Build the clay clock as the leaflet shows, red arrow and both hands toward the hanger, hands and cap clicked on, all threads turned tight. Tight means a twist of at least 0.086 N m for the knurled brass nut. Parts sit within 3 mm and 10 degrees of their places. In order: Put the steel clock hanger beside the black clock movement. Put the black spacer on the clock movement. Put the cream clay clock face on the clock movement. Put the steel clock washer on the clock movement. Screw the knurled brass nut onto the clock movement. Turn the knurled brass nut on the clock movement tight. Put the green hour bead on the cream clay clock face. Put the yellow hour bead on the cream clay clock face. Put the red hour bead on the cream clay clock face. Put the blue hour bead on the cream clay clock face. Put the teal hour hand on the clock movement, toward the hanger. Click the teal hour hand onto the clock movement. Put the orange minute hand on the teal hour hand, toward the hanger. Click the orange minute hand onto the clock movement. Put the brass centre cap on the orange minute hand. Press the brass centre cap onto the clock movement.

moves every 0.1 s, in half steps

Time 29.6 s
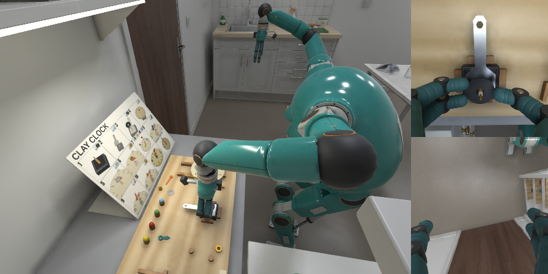C537 R576591572500600500463500407126t500425646i512574647m488574647e643565565 L496645352500600500525500597030t500525630i512479631m488478631e551555311

L500522500
L500524500
L500516500t500495498i500504498m500504498
L500508500t500498499i500501499m500501499
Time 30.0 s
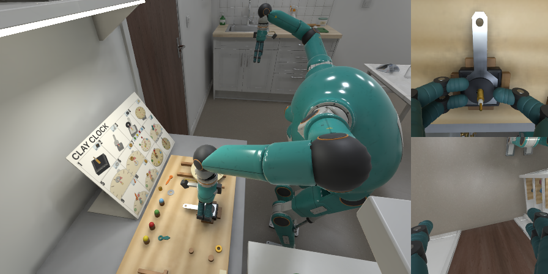C537 R576591572500600500463500407126t500425646i512574647m488574647e643565565 L496649352500600500525500597030t500525630i512479631m488478631e550557311

Lt500501500i500499500m500499500
Lt500503500i500498500m500498500
Lt500504500i500496500m500496500
Lt500504501m500495501
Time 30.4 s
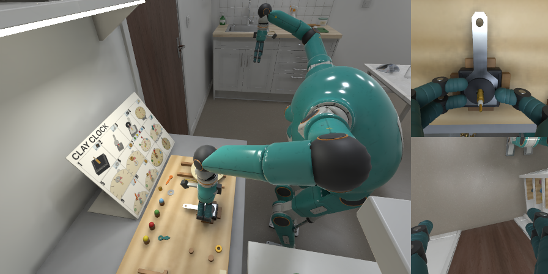C537 R576591572500600500463500407126t500425646i512574647m488574647e643565565 L496649352500600500525500597034t500528629i512477630m488476630e549557311

Lt500504501i500496501
Li500496501m500496501
hold
Lt500502500
hold
Li500498501
Lt500499500
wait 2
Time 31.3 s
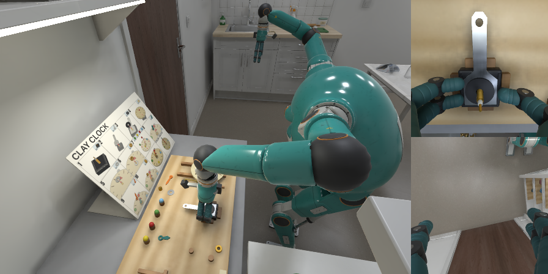C537 R576591572500600500463500407126t500425646i512574647m488574647e643565565 L496649352500600500525500597040t500531629i512474630m488473630e549557311

L500484500t500499500m500499501
L500464500
L501444502t500499500e520488497
L501436506t500499500m500501500
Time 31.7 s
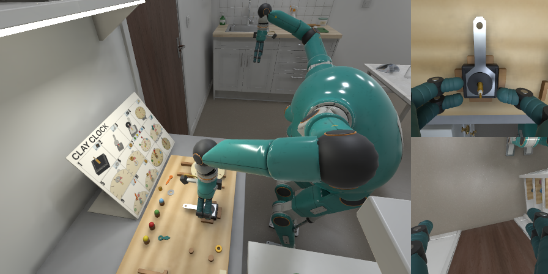C537 R576591572500600500463500407126t500425646i512574647m488574647e643565565 L496642352500600500525500597040t500530629i512473631m488472631e552555311

L499446514t500499500i500500499m500501499
L501466521t500499500
L500486516
hold
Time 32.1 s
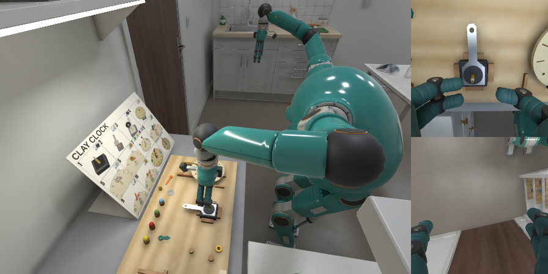C537 R576591572500600500463500407126t500425646i512574647m488574647e643565565 L496634355500600500525500597039t500529629i512473630m488473630e553554311

hold
hold
Lt500503502i500497502m500497502
Lt500520509i500480510m500480510
Lt500544508i500452510m500451510
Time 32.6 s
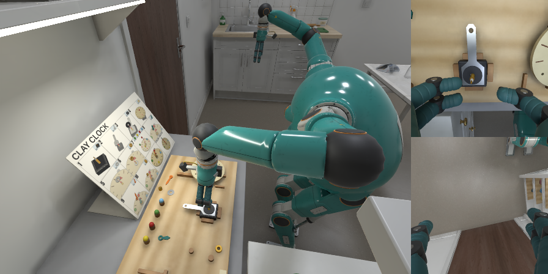C537 R576591572500600500463500407126t500425646i512574647m488574647e643565565 L496634355500600500525500597049t500534633i512468634m488468634e553554311

Lt500560498i500435498m500435498
Lt500552489i500445488m500445488
Lt500532487
Lt500515491m500488492
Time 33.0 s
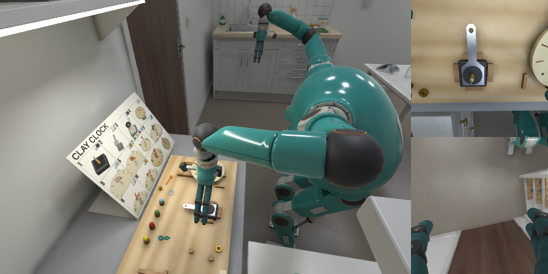C537 R576591572500600500463500407126t500425646i512574647m488574647e643565565 L496634355500600500525500597126t500596630i512401631m488401631e553554311

hold
hold
L499500522500498500500t500491508i500509505m500509505
L500500547500494500500t500488510i500513508m500513508
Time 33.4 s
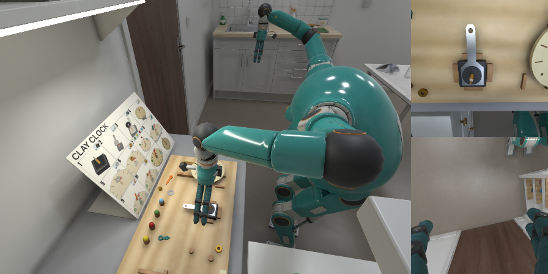C537 R576591572500600500463500407126t500425646i512574647m488574647e643565565 L496634357500600500524500597126t500600627i512400630m488400630e552555311

L501502574500492500500t500488510i500512507m500513508
L501502591500490500500t500493506i500507505m500507505
L501504602500488500500t500494504i500504502m500505503
L501504602500488500500t500498502i500503502
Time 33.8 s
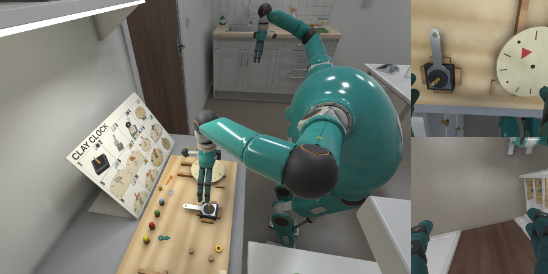C537 R576591572500600500463500407126t500425646i512574647m488574647e643565565 L497635375500600500517500599126t500588637i512412638m488413638e539566314

L500504600500490500500t500494503i500505503m500504502
L500502592500490500500t500486506i500511505m500510505e424558556
L502502572500490500500t500498501i500500501m500499500e443538549
L501502548500492500500t500493504i500505502m500504502e464522536
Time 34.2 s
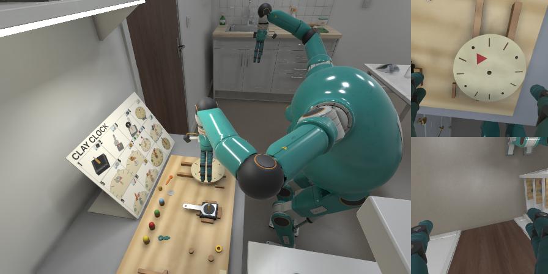C537 R576591572500600500463500407126t500425646i512574647m488574647e643565565 L497635395500600500509500600126t500579642i512419641m488419641e523578324

L501502525t500507497i500497499m500497499
Lt500497501i500504502m500504502
Lt500506497i500497499m500498499
hold
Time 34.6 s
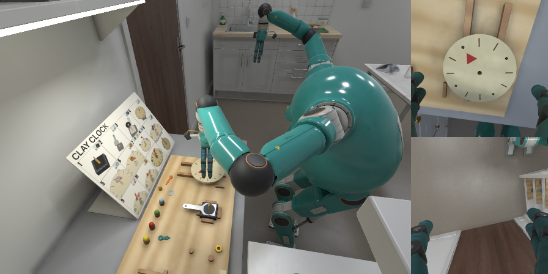C537 R576591572500600500463500407126t500425646i512574647m488574647e643565565 L497635398500600500508500600126t500580642i512419642m488419642e521580327

L500502500
L497518499501500506500
L496538498503500512500m500499500
L496552498502500511500
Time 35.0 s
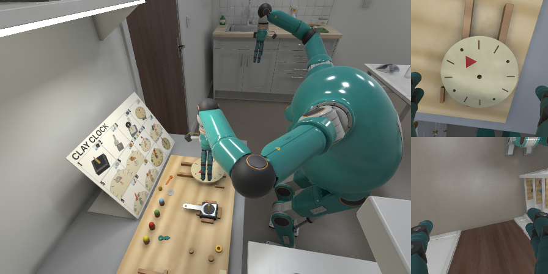C537 R576591572500600500463500407126t500425646i512574647m488574647e643565565 L496639398496600501508499600126t500585639i512416641m488416640e521581325

L497554499501500506500
L500542500
L500524500
L500510500
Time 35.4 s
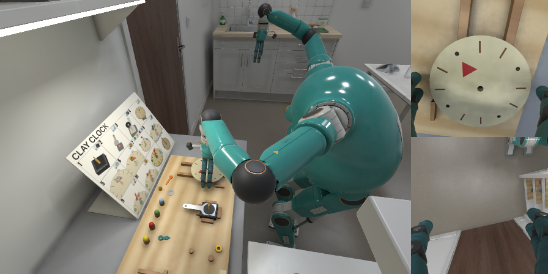C537 R576591572500600500463500407126t500425646i512574647m488574647e643565565 L496648398493600502508499600126t500585639i512416641m488416640e522584325

hold
L500500500
Lt500495503i500504503m500504503
Lt500487506i500512506m500512506
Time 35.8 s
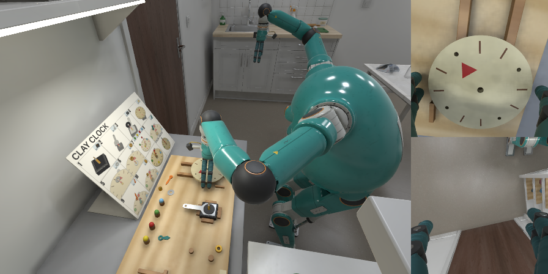C537 R576591572500600500463500407126t500425646i512574647m488574647e643565565 L496648398493600502508499600126t500583641i512418642m488417642e522584325

Li500512506m500512506
Lt500491504i500512504m500512504
Lt500504498i500498499m500499499
Lt500497501i500503501m500504501
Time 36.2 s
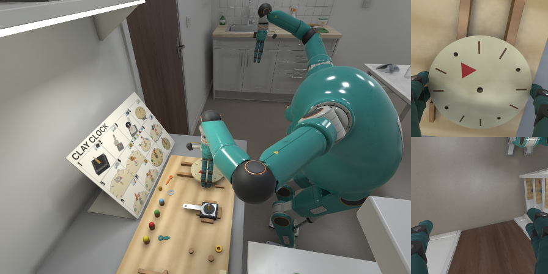C537 R576591572500600500463500407126t500425646i512574647m488574647e643565565 L496648398493600502508499600126t500577643i512426645m488425645e522584325

Lt500486505i500509504m500509504
Lt500480506i500516505m500515505
hold
Lt500474507i500523504m500523505
hold
Lt500473507i500521504
Lt500473507
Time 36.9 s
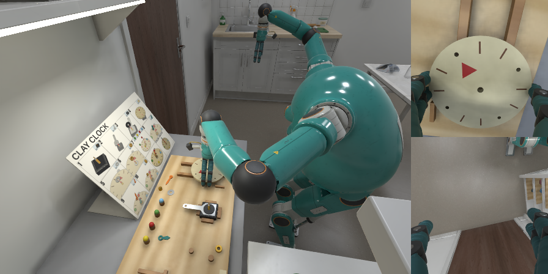C537 R576591572500600500463500407126t500425646i512574647m488574647e643565565 L496648398493600502508499600126t500576645i512429646m488428646e522584325

hold
L500494500
L500486500
L500468496
L499456487500504500500
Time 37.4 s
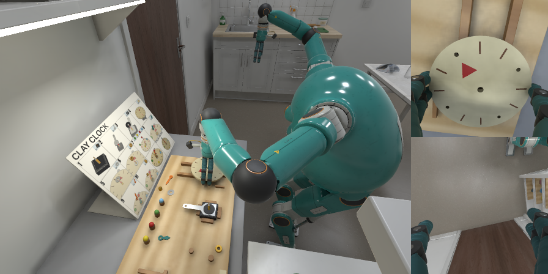C537 R576591572500600500463500407126t500425646i512574647m488574647e643565565 L496646397493600502508499600126t500576645i512429646m488428646e522583324

L500454458499514498500
L500462427498526497500
L500476408498536497500
L501488401498540497500
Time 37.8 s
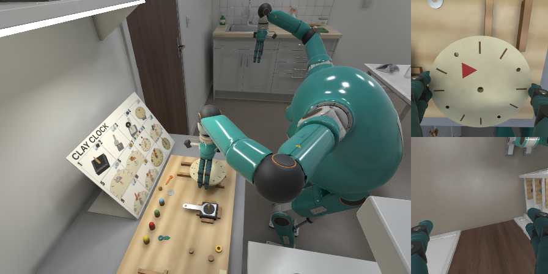C537 R576591572500600500463500407126t500425646i512574647m488574647e643565565 L496637386495600502521500598126t500576645i512429646m488428646e533571316

L501494398497542495500
L500498397497544495500
L500500404498544497500
L500498416498542497500
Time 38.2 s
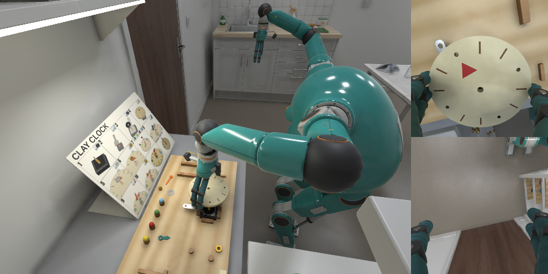C537 R576591572500600500463500407126t500425646i512574647m488574647e643565565 L496637362498600501554500584126t500576645i512429646m488428646e549556312

L501498436498536497500e533478496
L500498458499526498500
L499500479499514498500
hold
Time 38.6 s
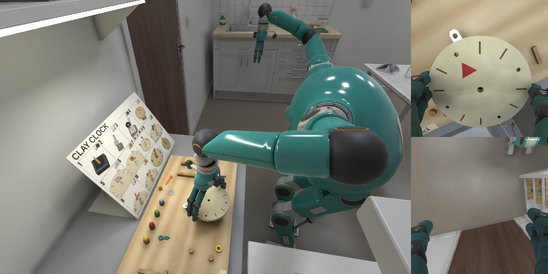C537 R576591572500600500463500407126t500425646i512574647m488574647e643565565 L496637352500600500569500572126t500576645i512429646m488428646e554553311

hold
hold
L501512502499500498500
L501522502498502497500
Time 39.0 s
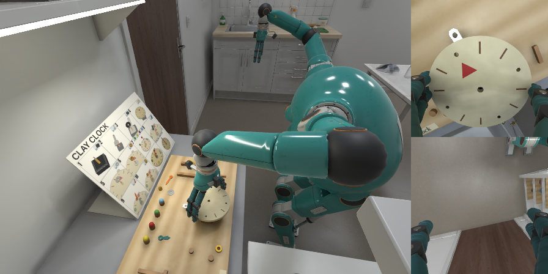C537 R576591572500600500463500407126t500425646i512574647m488574647e643565565 L496638352501600500570500572126t500576645i512429646m488428646e553553311

L498524501
L497516499
L500512500
L502508499
